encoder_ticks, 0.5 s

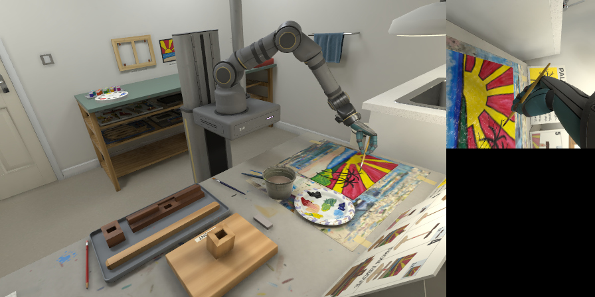R joints -29 56 13 93 72 -34 -91, 516 264 65, 25 -39 -88, 84 54 0, 0, tips 13 35 105, 17 45 105, 3 46 106. Torso joints 584. Base. Camera 895 -626 551, -74 50 -45, 59 80 -10
1719,2688,2199,3111,2868,1656,1012,0,13,35,105,17,45,105,3,46,106,584,0,0,2048

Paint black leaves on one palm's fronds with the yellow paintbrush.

1718,2704,2196,3099,2860,1656,1019,0,12,40,103,17,42,104,4,42,103,584,0,0,2048
